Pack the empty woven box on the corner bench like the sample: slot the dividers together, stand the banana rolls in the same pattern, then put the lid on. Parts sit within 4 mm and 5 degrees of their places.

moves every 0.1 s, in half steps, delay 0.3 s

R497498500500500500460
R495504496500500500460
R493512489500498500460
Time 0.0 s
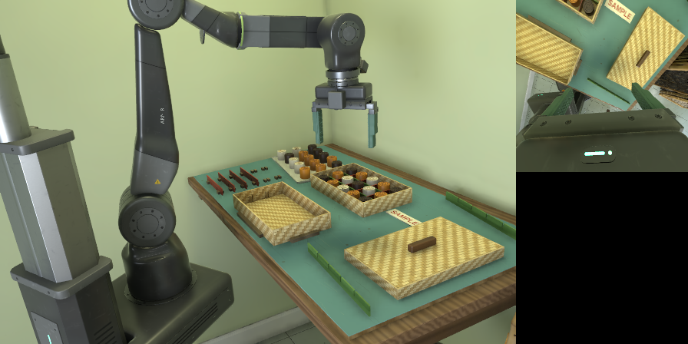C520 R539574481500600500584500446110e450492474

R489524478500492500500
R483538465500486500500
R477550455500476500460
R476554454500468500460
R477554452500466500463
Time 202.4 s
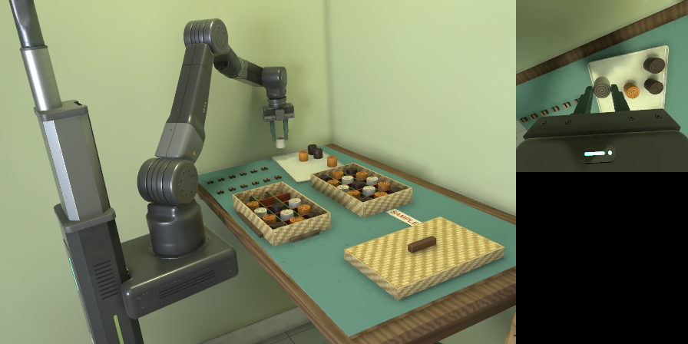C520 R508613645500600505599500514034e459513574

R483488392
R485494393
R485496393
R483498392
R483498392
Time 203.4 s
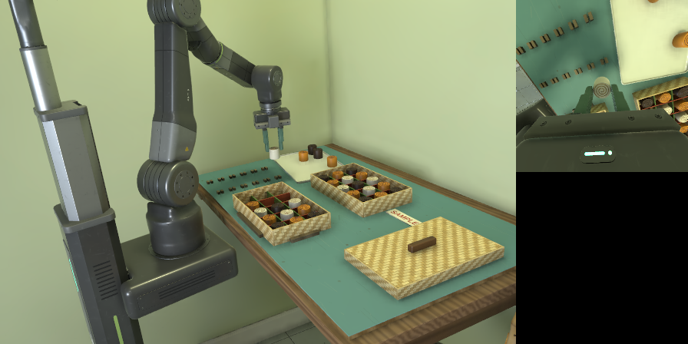C520 R501608586500600506599500514034e446493535

R485502393
R485506393
R483512398
R487522409
R490530424
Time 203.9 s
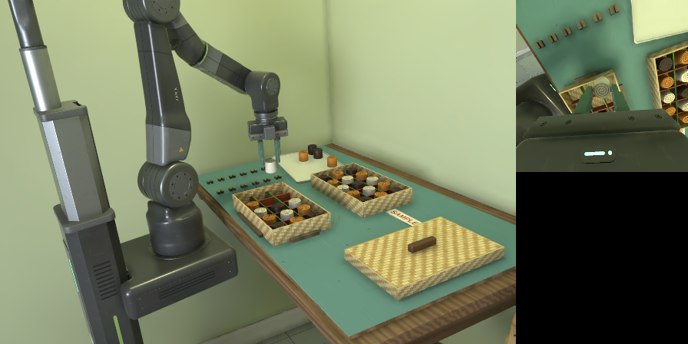C520 R497609557500600506599500514034e436490519

R493532452
R496530476
R499522492
R501512498
hold
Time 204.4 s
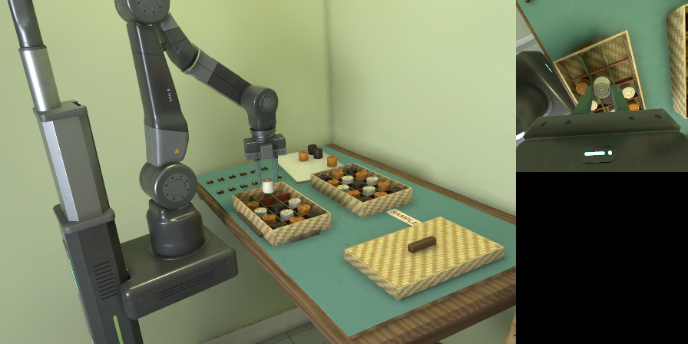C520 R494616540499600506599500514034e434490516

hold
hold
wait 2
R500502503
hold
hold
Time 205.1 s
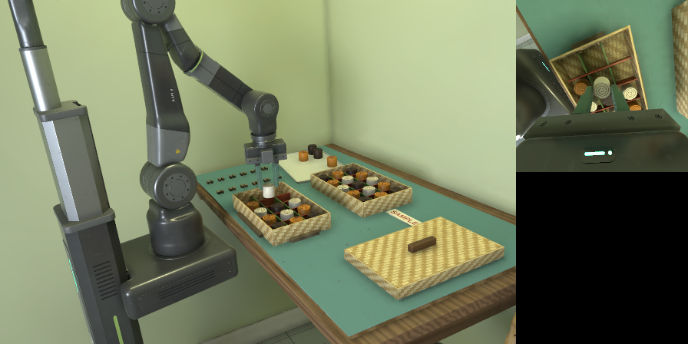C520 R495618539500600505599500514034e437490518

hold
R498508499
R500520497
R501532498
R500540500
R500536500
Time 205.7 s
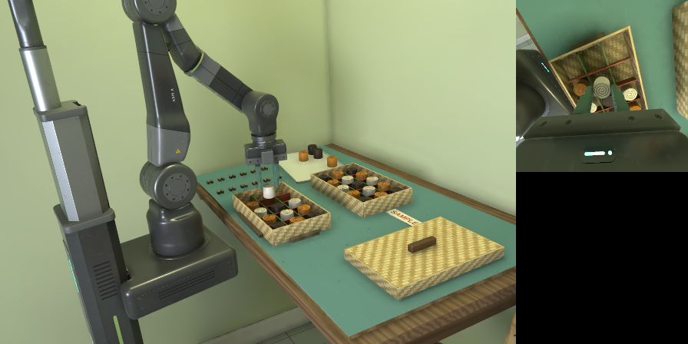C520 R495620539500600505599500514034e440490519

R498524499
R498512499
R500506500500500500503
hold
hold
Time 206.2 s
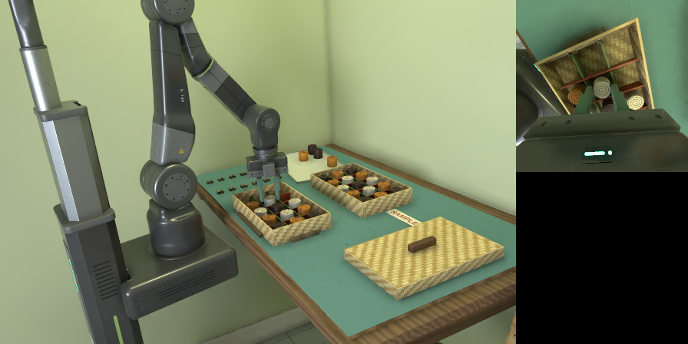C520 R495629539499600505599500514034e448491525

hold
hold
hold
R500490500
R500476500
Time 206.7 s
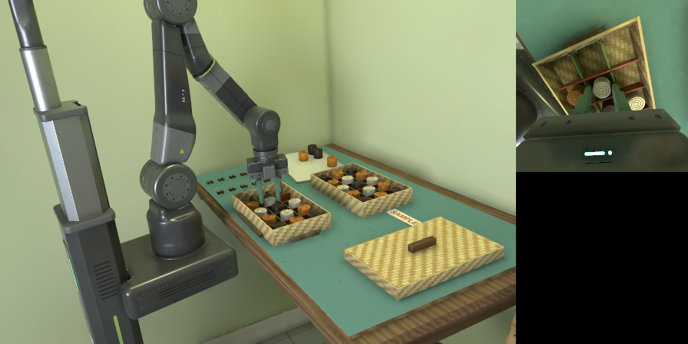C520 R495629539499600505599500514037e448492525

R500456503
R507442511500500500506
R523440532500504500500
R541448554499508502500
R553464570499510502500
R560478578499512502500
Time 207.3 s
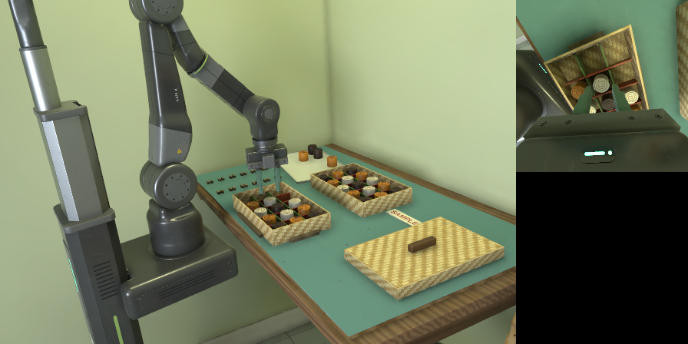C520 R496619541500600505599500513039e439490519

R562488582499514502500
R562494582498514499500
R562498582498514499500
R562500582500516500500
R562500582500516500500
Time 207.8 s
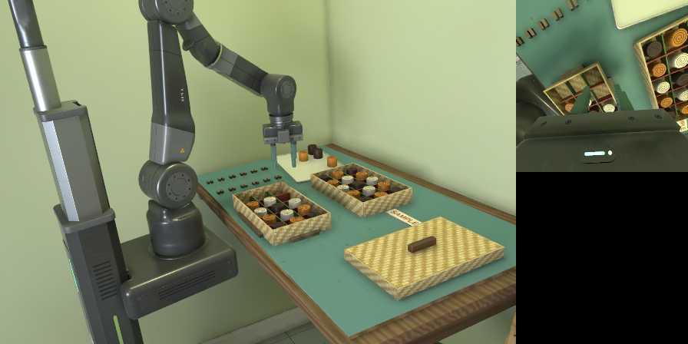C520 R511611562499600503600501502043e450493530

R562500582500514500500
R562500582500514500500
R563500581498514499500
R561502580498514499500
R560506581500514500500
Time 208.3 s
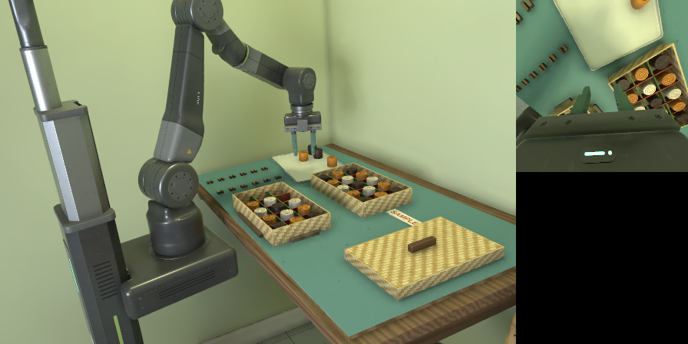C520 R528611586499600502599501488043e465501547

R558516580500514500500
R557528576500514497500
R547540562500510497500
R533548545500506500500
R518544525
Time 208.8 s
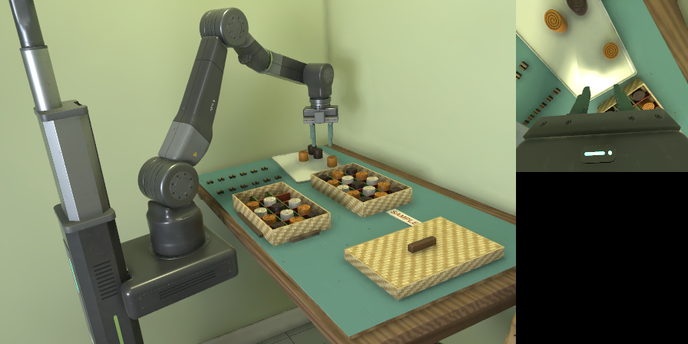C520 R545614609499600500597501474043e479515564

R508534509
R502518501
R500510497501500498500
hold
hold
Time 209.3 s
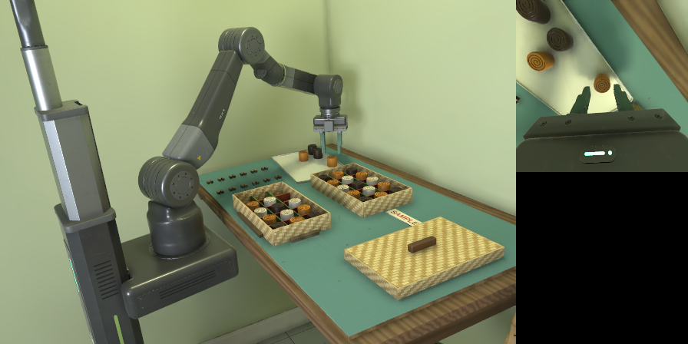C520 R552625618499600500595501470043e485524571

hold
R498498499
hold
R497498497
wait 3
R498508499
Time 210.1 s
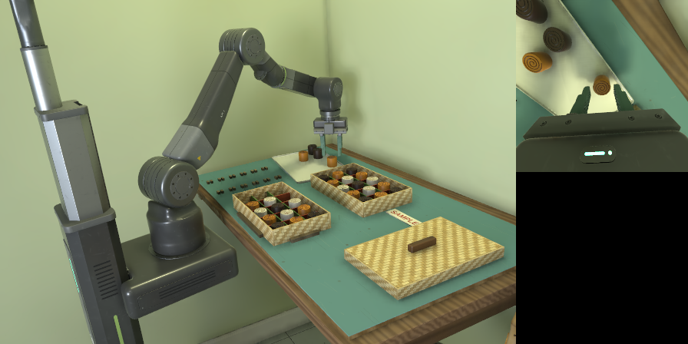C520 R552626618500600500595500470043e485523571

R498516499500500500490
R498516499
R498510499
hold
hold
hold
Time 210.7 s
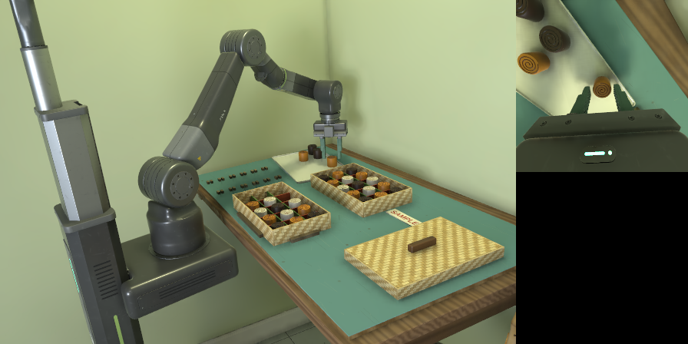C520 R552629618500600500595500470035e486525572

hold
hold
hold
R497490497
R497474497
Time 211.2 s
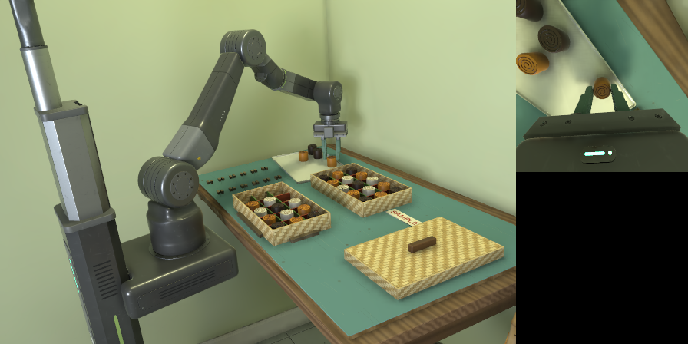C520 R552629618500600500595500470034e486525572

R498450499
R498436496
R488434480500502500500
R476438460500506500500
R460452438500510500500
R449466421500512500500
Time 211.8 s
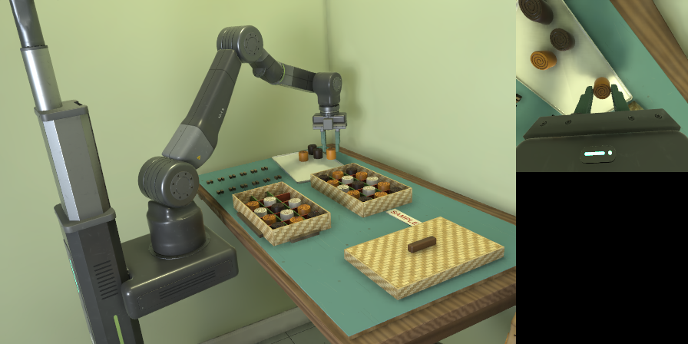C520 R551618618500600500595500470033e482519568

R444480411500514500500
R443488409500516500500
R442494410500516500500
R440496409499514502500
R440498409499514502500
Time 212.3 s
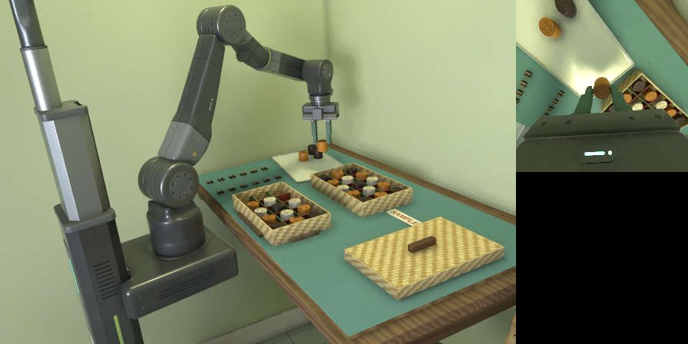C520 R539609598500600500591500459033e470504551

R442500410500516500500
R442500410500516500500
R442500410499516502500
R442506410499516502500
R444512411500514500500
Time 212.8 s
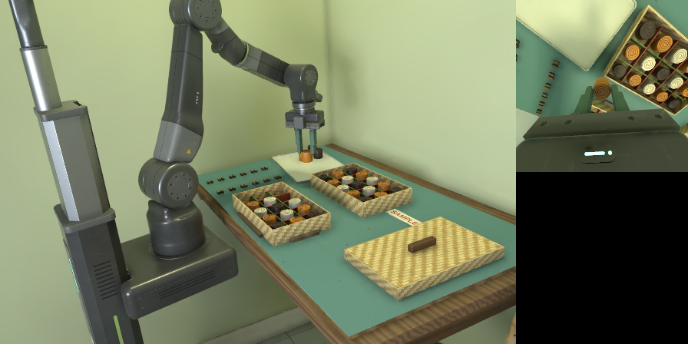C520 R524608572500600501584500446033e456495535

R450522422498510499500
R459530437497508500500
R474532460
R487530481
R495522493
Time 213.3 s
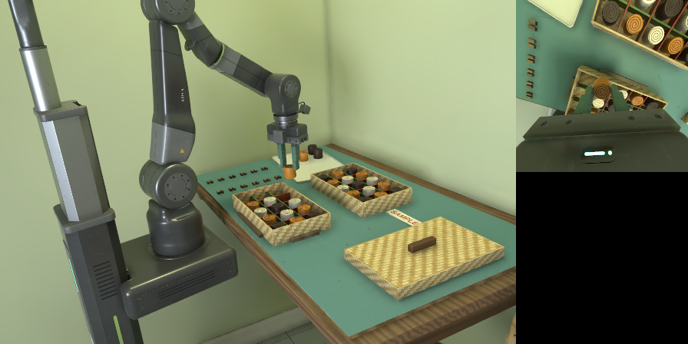C520 R510612550500600501577500436033e446491525

R498510499
hold
hold
R500500500
hold
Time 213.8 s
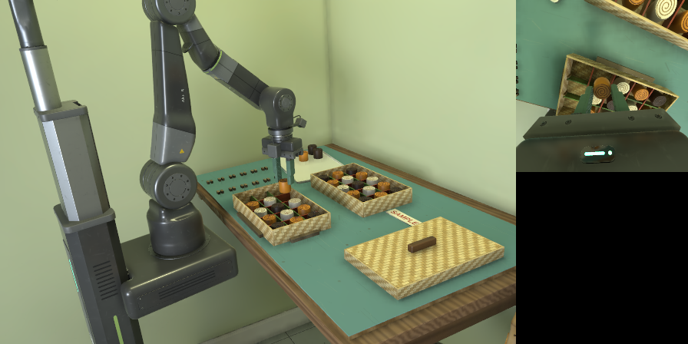C520 R507618545500600500576500435033e448491525

R500500500
R502502501
hold
hold
hold
R498508499
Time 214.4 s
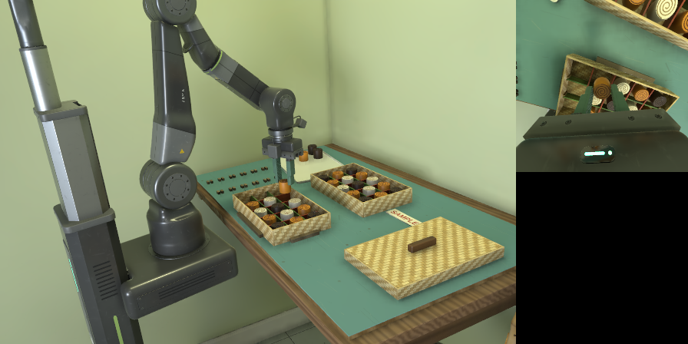C520 R507619545500600500576500435033e448492525

R498520499
R498532499
R499540502
R499536502
R498524499
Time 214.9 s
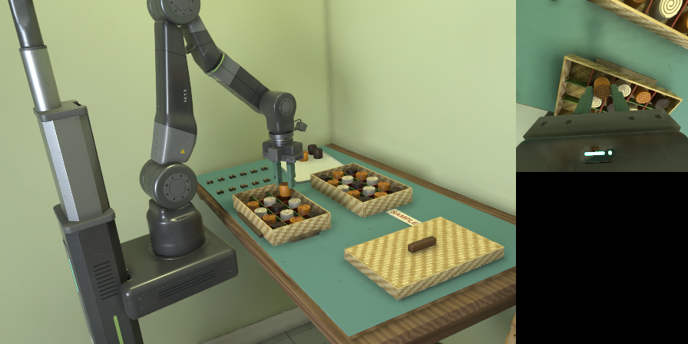C520 R507623545500600500576500435033e452492528

R498512499
R500506500500500500503
hold
hold
R498500499
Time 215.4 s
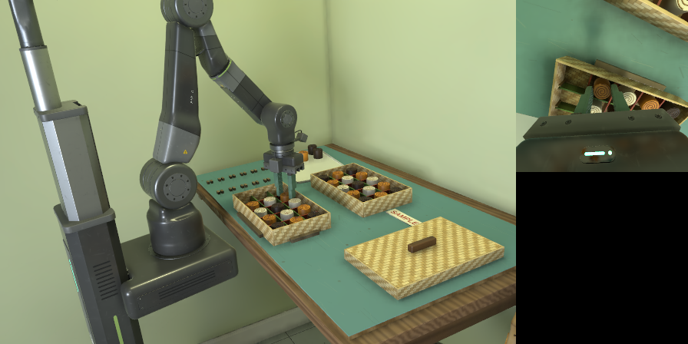C520 R507629545500600500576500435033e457494531

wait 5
R500488500
R500472500
R501452506
R503440515500500500506
R515440541
